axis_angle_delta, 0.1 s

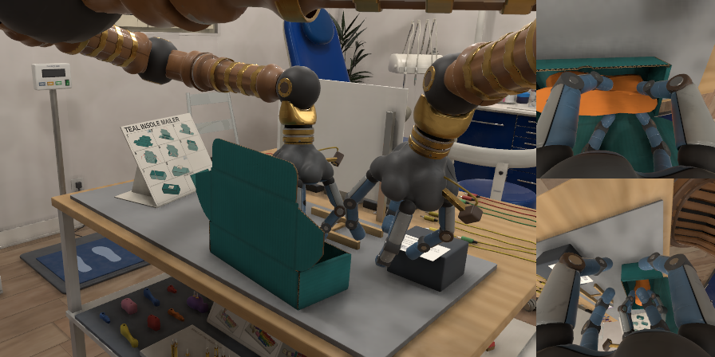R 582 -219 982, 5 34 -94, -60 76 24, 70, tips 0 -45 179, 45 0 179, 0 44 179, -44 0 179. L 552 -33 928, -7 -15 -99, 72 -69 5, 66, tips 0 40 176, 46 3 176, -2 -46 175, -40 2 176. Base. Camera -35 -682 1308, 59 75 -29, 79 -61 3

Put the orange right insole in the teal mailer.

right position: 0.0 0.0 0.0; gripper: 7.0; thumb: 0.0 0.0 0.0; index: 0.0 0.0 0.0; middle: 0.0 0.0 0.0; ring: 0.0 0.0 0.0
left position: -0.3 -0.1 -1.9; rotation: -1.00 -0.04 -0.01 4.6; gripper: 5.0; thumb: -0.1 -0.8 -0.3; index: -0.1 0.0 -0.1; middle: 0.2 0.6 -0.1; ring: 1.2 0.6 -0.5
base: 0.0 0.0 0.0
